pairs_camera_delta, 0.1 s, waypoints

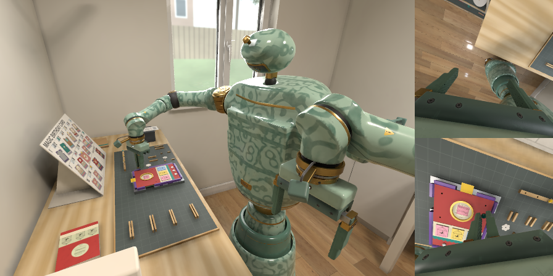R -318 128 944, -2 92 38, -80 -24 54, 11. L 183 171 384, 0 92 39, -55 -33 76, 110. Base. Camera 555, 1 -92 -39

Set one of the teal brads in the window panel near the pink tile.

R: position x=+64 y=+20 z=-41 rotation rx=-0.4 ry=-0.1 rz=-0.6 grip=-2 | L: position x=+0 y=+0 z=+0 rotation rx=-0.4 ry=-0.5 rz=+0.1 | base forward=+0 left=+0 turn_left=+0.0
